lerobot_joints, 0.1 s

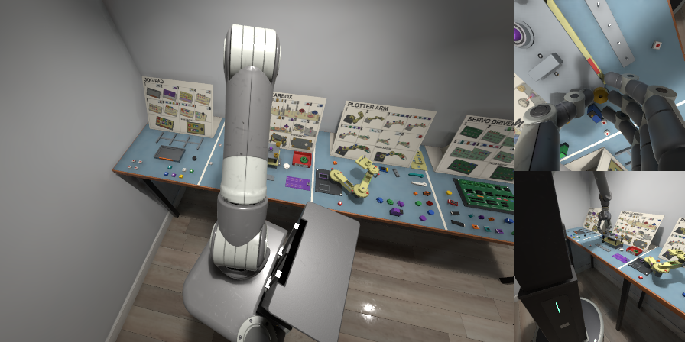R joints 72 38 11 106 -20 44 -136, 307 -467 116, 1 3 -100, 37 93 3, 20, tips 0 -20 175, 30 16 177, 0 23 178, -30 16 176. Torso joints 866. Base. Head -64 56. Camera -29 92 873, 25 -50 -83, -90 -44 0
{"j1.pos": 71.8, "j2.pos": 38.1, "j3.pos": 11.1, "j4.pos": 105.6, "j5.pos": -20.2, "j6.pos": 44.5, "j7.pos": -135.7, "grip.pos": 13, "thumb_x.pos": 0.0, "thumb_y.pos": -20.4, "thumb_z.pos": 174.9, "index_x.pos": 30.3, "index_y.pos": 15.6, "index_z.pos": 176.5, "middle_x.pos": 0.0, "middle_y.pos": 22.6, "middle_z.pos": 178.2, "ring_x.pos": -30.3, "ring_y.pos": 15.5, "ring_z.pos": 176.4, "t1.pos": 865.5, "forward.pos": 0.0, "left.pos": 0.0, "turn_left.pos": 0.0, "pan.pos": -64.0, "tilt.pos": 55.9}

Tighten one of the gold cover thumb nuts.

{"j1.pos": 67.1, "j2.pos": 37.1, "j3.pos": 4.9, "j4.pos": 106.7, "j5.pos": -12.8, "j6.pos": 42.7, "j7.pos": -114.9, "grip.pos": 3, "thumb_x.pos": 0.0, "thumb_y.pos": -13.1, "thumb_z.pos": 172.4, "index_x.pos": 30.3, "index_y.pos": 14.2, "index_z.pos": 176.2, "middle_x.pos": 0.0, "middle_y.pos": 14.4, "middle_z.pos": 176.5, "ring_x.pos": -30.3, "ring_y.pos": 14.2, "ring_z.pos": 176.1, "t1.pos": 865.5, "forward.pos": 0.1, "left.pos": -0.2, "turn_left.pos": 0.0, "pan.pos": -64.0, "tilt.pos": 55.9}
